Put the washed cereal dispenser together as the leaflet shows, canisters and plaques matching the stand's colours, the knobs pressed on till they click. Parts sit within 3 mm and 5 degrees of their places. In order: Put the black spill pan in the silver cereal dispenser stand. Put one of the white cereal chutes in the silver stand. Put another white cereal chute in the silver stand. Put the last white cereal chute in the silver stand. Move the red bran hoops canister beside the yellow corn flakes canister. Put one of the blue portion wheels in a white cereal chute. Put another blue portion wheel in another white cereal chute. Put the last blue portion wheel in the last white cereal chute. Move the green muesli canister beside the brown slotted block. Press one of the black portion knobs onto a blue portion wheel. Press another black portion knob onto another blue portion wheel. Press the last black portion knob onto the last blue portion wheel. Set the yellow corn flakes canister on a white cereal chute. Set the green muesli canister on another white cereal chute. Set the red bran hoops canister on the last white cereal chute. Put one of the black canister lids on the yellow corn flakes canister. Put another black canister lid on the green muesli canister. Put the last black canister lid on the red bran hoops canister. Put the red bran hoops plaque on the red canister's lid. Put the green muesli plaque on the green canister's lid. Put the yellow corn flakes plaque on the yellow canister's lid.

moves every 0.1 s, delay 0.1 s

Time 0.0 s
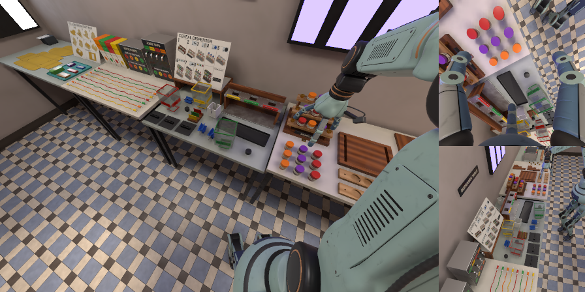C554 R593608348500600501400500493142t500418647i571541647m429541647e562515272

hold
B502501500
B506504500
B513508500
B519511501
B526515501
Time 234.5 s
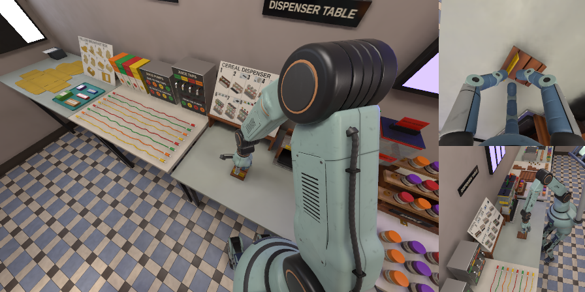C554 R527672337500600500546500589018t500483647i515508646m485509646e539532298

R500517500
R500512500
R500506499
R500502500
hold
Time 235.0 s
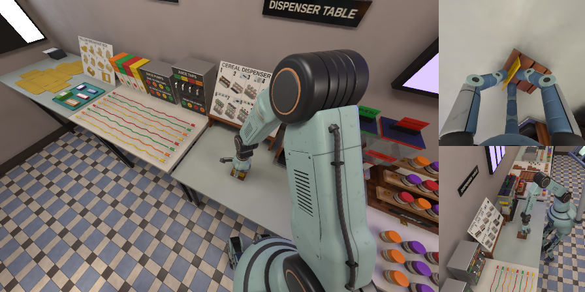C554 R527679337500600500546500589018t500483647i515508646m485509646e538537303

hold
Rt500505500i496498500m504498500
R500501499
Rt500505500m504498500
R500501500t500505500i496498500m504497500
Rt500505500i496498500m504497500
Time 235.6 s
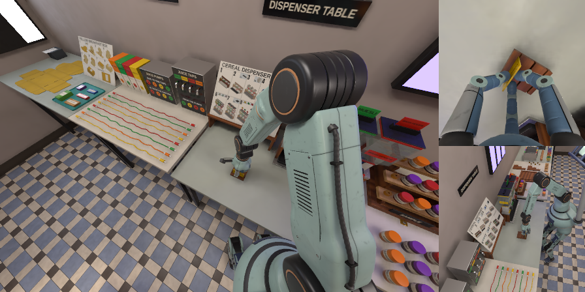C554 R527679337500600500546500589009t500488647i511507646m489507646e538537303

Rt500500499m504497500
Ri501500500m505497500
Rt500500499m505496499
R500499500t500509496i491494495m509494494
R500492500t500522488i476486482m522486481
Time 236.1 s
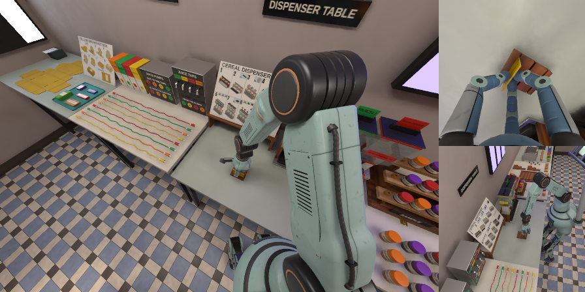C554 R527679337500600500546500589005t500488647i510506647m494504647e538537303

R500484500t500531479i466480469m531480468
R502472501t500531477i466480466m533479465
R505461501m533479464
R513451502
R521444504t500529478
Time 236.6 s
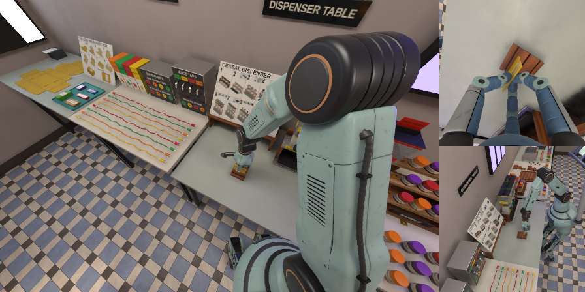C554 R528664337500600500546500589000t500492645i505505644m496504645e540529295

R527444506500500499500
R531446508
R534446509
R537448508
R540449509
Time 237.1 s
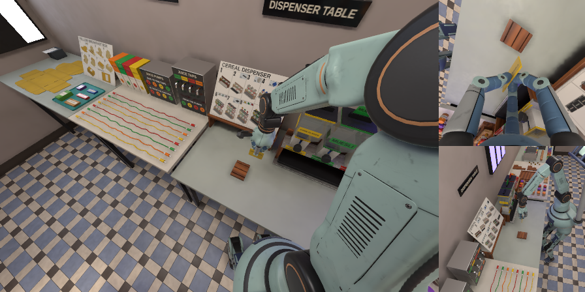C554 R545634341500600501545499589000t500492645i505505644m496504645e550516276

R540451510500501500500
R540452510
R542452511
R543453512
R543455513
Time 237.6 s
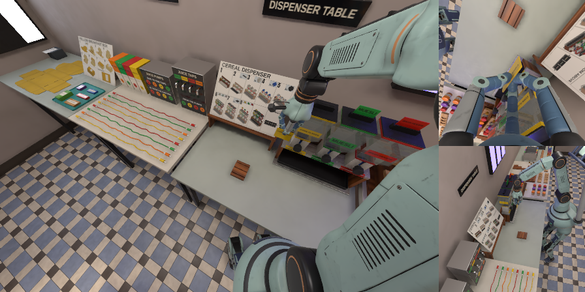C554 R567606346499600501546499589000t500492645i505505644m496504645e555512266

R544455515
R545457518499501499500
R544463521
R542469524
R538478528
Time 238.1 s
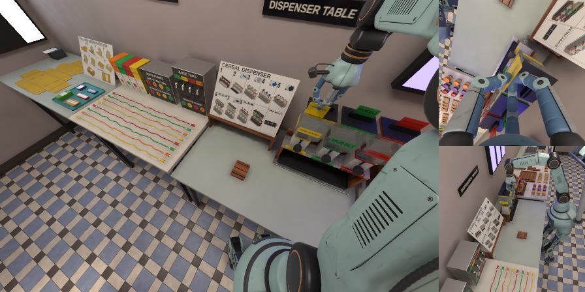C554 R591583355500600500547500588000t500492645i505505644m496504645e561515272

R533487530
R523496526
R513502519
R506502510
hold
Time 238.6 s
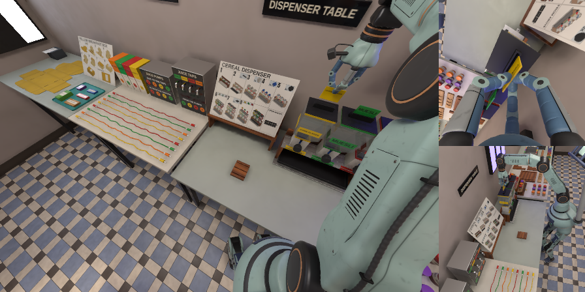C554 R604578367500600500547500588000t500492645i505505644m496504645e570525287

hold
hold
hold
R500504499503500503500
R499507497505499506500
R501508497505499506500
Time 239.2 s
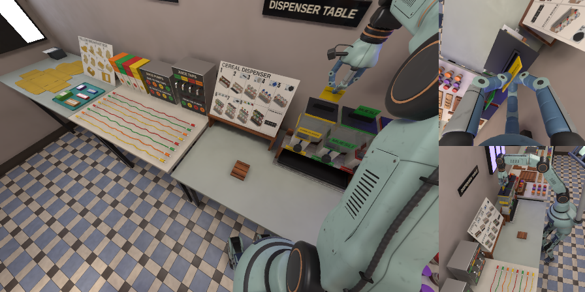C554 R605579368498600502547499588000t500492645i505505644m496504645e571524287

R502508498503500504500
R501508499501500502500
R500507500
R502504499
R504502499
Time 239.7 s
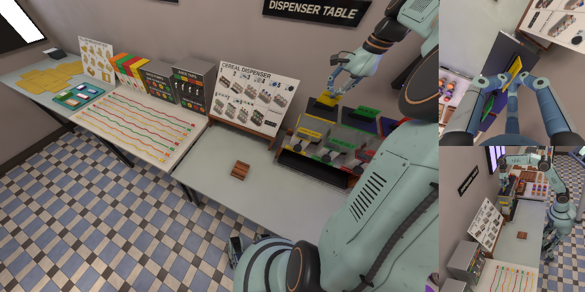C554 R605583367492599507546498589000t500492645i505505644m496504645e572523285

R501503500498500496500
R496505502495500491500
R494507503496500492500
R496507503498500495500
R499504501499500498500
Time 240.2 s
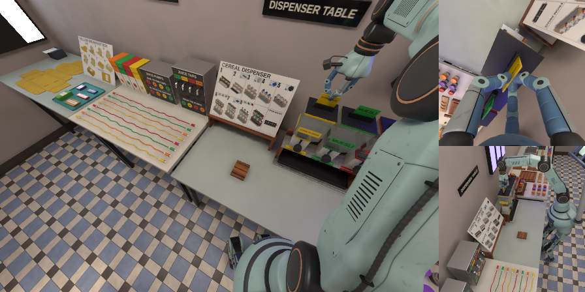C554 R605585367501600502546498589000t500492645i505505644m496504645e570523286

R499502500
hold
hold
R500500500
Rt500525483i471482473m530481471
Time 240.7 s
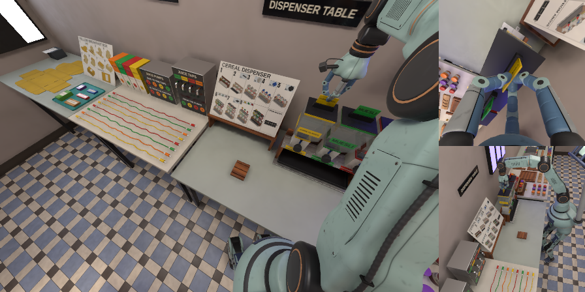C554 R604586368502600501546498589000t500492645i505505644m496504645e569524287

Rt500511494i486491491m514491490
R500499500t500499500i501500500m499500500
Rt500497500i502501500m498501500
R500499500t500496500i504502500m497502500
R500499500t500497499m497502499
hold
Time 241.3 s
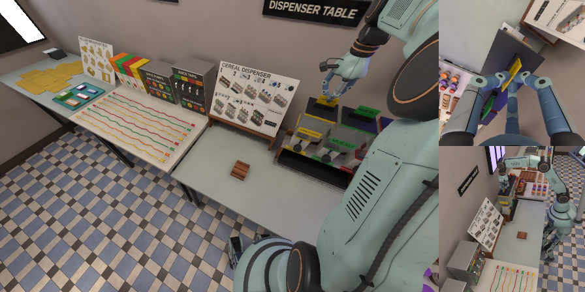C554 R604586368502600501546498589005t500488646i508506645m493506646e569524287

Rt500499500i502501500m496502500
Rt500499501i503501501m496501501
Rt500495501i506502501m493502501
R500495500t500484501i516508501m484508501
R500488500t500473501i525514501m476514501
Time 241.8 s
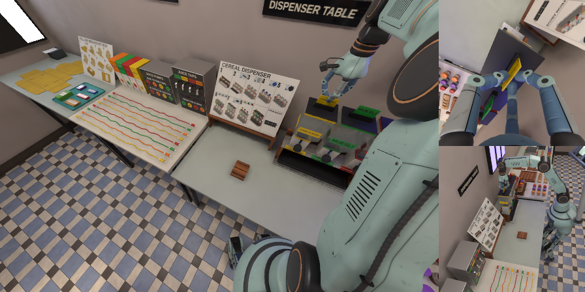C554 R604586368502600501546498589014t500484646i512508646m487508646e569524286

R495483491t500478500
R488481478i513507500
R481483465
R476488456
R476492454t500499500
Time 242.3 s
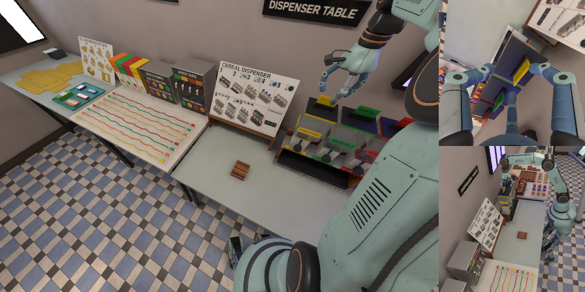C554 R599578359503600502546497589068t500458647i537521647m464521647e565518277

R478494458
R484496469
R490497481
R495499491
hold
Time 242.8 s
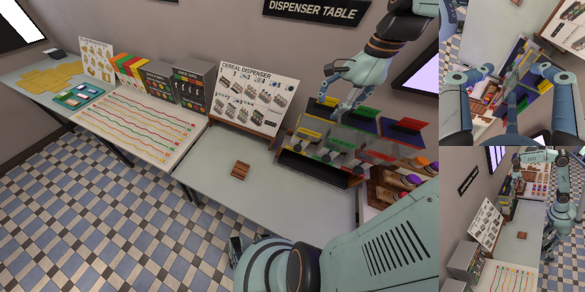C554 R589575339503600502546497589070t500457647i537521647m463522647e556510258

hold
hold
hold
hold
hold
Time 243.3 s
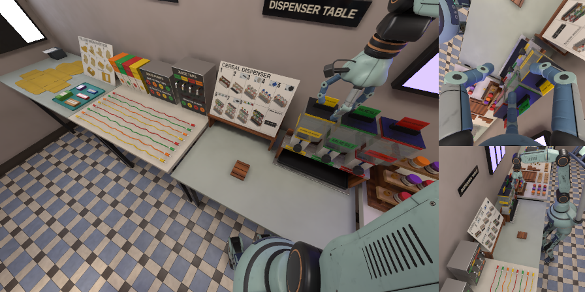C554 R589575339502600501546498589070t500457647i537521647m463522647e556510257

hold
hold
hold
hold
hold
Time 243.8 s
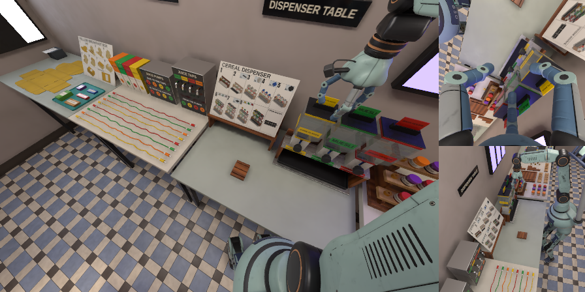C554 R589575339502600501546498589070t500457647i537521647m463522647e556510257

hold
hold
hold
hold
hold
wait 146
done
